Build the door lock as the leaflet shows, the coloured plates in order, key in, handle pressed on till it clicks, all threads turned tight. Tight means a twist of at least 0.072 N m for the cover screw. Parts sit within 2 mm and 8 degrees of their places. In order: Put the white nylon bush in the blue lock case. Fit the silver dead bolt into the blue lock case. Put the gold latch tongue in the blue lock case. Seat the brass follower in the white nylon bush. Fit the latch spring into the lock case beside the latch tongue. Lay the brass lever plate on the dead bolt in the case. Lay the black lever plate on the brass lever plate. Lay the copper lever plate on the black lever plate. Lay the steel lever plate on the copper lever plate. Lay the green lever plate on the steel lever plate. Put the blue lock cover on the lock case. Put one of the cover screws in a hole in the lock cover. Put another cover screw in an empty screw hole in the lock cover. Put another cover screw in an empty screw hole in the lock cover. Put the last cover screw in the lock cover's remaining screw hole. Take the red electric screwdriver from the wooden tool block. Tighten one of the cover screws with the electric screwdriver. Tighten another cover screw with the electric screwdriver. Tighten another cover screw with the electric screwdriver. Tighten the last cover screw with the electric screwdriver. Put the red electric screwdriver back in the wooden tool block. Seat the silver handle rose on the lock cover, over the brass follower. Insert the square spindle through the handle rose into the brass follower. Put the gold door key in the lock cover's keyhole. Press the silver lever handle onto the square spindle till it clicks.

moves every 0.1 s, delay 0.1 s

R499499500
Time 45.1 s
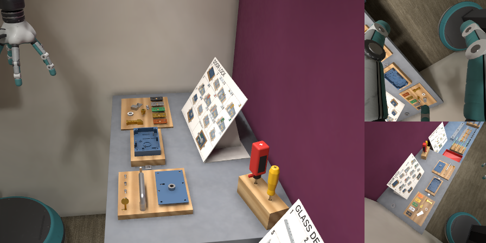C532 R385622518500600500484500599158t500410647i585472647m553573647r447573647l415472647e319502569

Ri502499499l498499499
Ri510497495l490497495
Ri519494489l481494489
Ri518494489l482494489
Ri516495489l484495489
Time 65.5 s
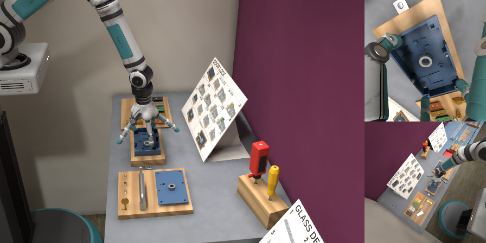C532 R471707563504600508469494595133t500424650i613463629m543560650r457560650l387463629e420555561

Rr496506498
Rt500498499
R499499502t500507499m498497499r501498499
R497499507500501500500t500511500m495494500r504495500
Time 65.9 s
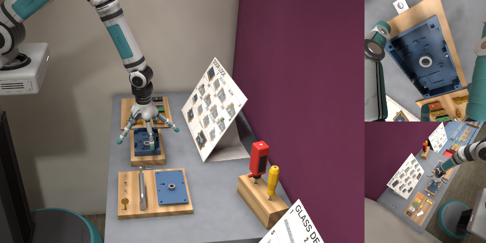C532 R471707563504600508469494595158t500411647i613463629m553573647r448572647l387463629e420555561

R496499512500502500500t500513500m494492500r505492500
R495499515499503500500t500509500m494492500r506492500
R494499517499504501500t500506500m494492500r506492500
R493499520500504501500t500504500m494492500r506492500
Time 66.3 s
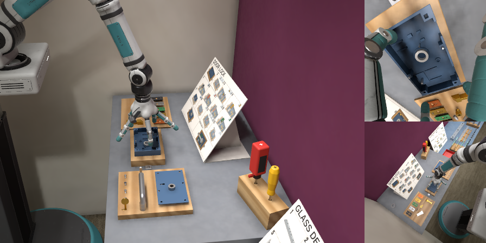C532 R470707567504600507472494596140t500425647i613463629m546564647r453564647l387463629e420554564

R493500521500504500500t500504500m494492500r506492500
R493500522500505500500t500505500m494492500r506492500
R493499523500505501500t500506500m494492500r506492500
R493499522500505501500t500507500m494491500r506491500
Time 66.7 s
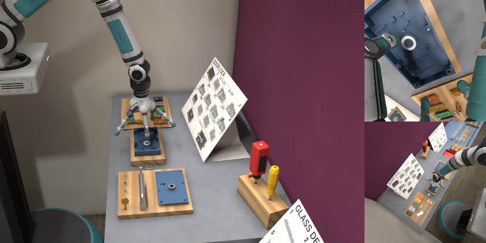C532 R468707576504600506478495597120t500430647i613463629m539554647r461554647l387463629e419554570

R492500522500506501500t500508500m494491500r506491500
R492500522500506501500t500508500m493491500r506491500
R493500522500506500500t500508500m493491500r507491500
R493500522500506500500t500507500m493491500r507491500
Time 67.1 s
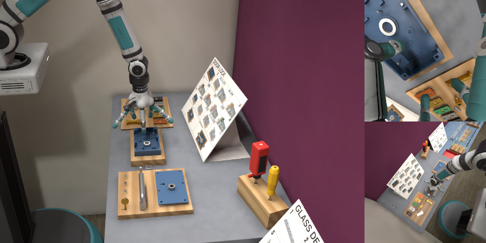C532 R465707586503600505487495599097t500440647i613463629m532543647r468544647l387463629e418553576

R493501522500506501500t500508500m493491500r507491500
R493501522500506501500t500509499m493490499r507490499
R493501522500506501500t500510499m493490499r507490499
R493501522500507500500t500511500m493490500r507490500
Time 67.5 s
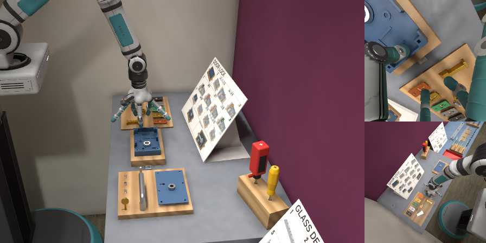C532 R463708596502600505496496600072t500450647i613463629m524533647r476533647l387463629e417554582

R493501522500507500500t500511500m493491500r507490500
R493501522500506501500t500511500m497496500r503496500
R493501521500506501500t500511500m497496499r503496499
R493501521500507500500t500511500m498498500
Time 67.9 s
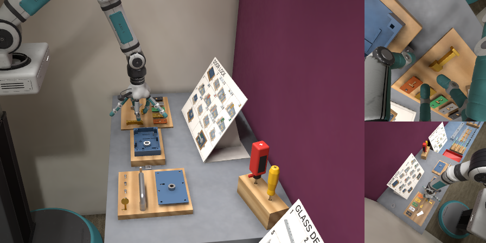C532 R460709606502600504506496600046t500463646i613463629m516523647r483523647l387463629e416555588

R493501522500506500500t500502499m497496499r503496499
R493501522499506501500t500508496i497501502m493491496r507490496l503501503
R493501522499506501500t500502500i500501500m500499500r501500500l500501500
R493501522500506500500t500503499i500501500m499498499r501499499
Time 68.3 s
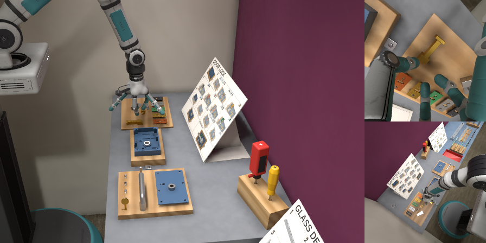C532 R458710616501600502515497599032t500472645i612463630m513518646r487518645l388463629e415556595

R492502521500506500500t500510496i497501503m496494496r505494496l502501502
R492502521500506501500t500499502i501499499m502503502r498503502l498499498
R493501522500506501500t500498501i501499499m501502501r499501501
R494501522500506500500t500495503m504506503r495506503
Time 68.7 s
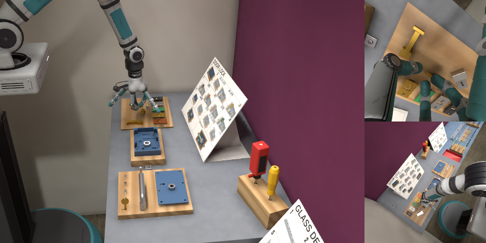C532 R455711626501600501524499597021t500480643i610464631m510514643r490514643l390465632e413558601

R493501521500505500500
R493501520500504500500i501500499
R494501519500504500500t500500501l498499498
R494501517500504500500
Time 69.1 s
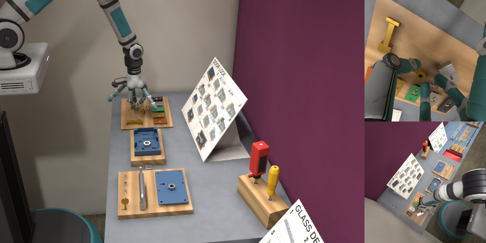C532 R453712635501600501532499595033t500475646i612463630m514519646r485520646l389464631e411560606

R495502515500504501500
R495502514500503501500
R496502513500502500500
R495503511500502500500
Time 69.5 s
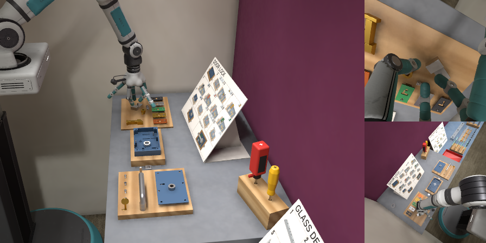C532 R451713643500600500537500593034t500475647i613463629m514520646r485520646l387463629e410562611

R496504508
R498506505501501500500
R499505502
hold
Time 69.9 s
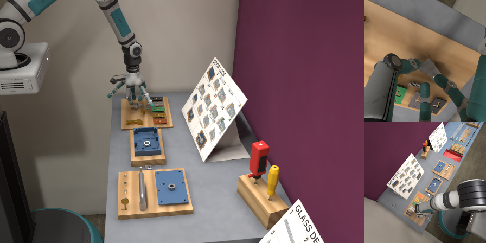C532 R450715647500600500539500592034t500475647i613463629m514520646r485520646l387463629e410564613

hold
hold
R499507499500501500500
R499514500
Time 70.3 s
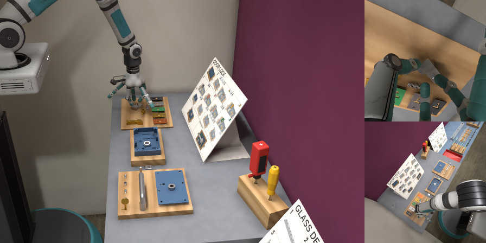C532 R450716647500600501539500592034t500475647i613463629m514520646r485520646l387463629e410565614

R499515500
R500511499
R499506498
hold
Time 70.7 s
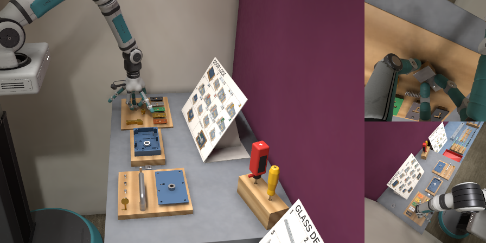C532 R450722647500600500540500592034t500475647i613463629m514520646r485520646l387463629e412569615

hold
Rt500502500m500499501r501499501
Rt500505500m498496501r503497501
Rt500505500m497496500r503496500
Rt500506500m496495500r504495500
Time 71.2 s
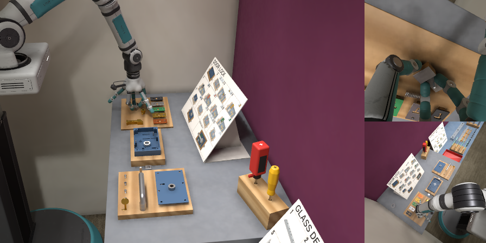C532 R450722647500600500540500592029t500478647i613463629m513518647r486519647l387463629e412570615

Rt500505500m496495500r504495500
Rt500501500m498497500r503495500
Rt500506497i499500501m497495497r503495497
Rt500517490i495502504m492488491r507488491l503501502
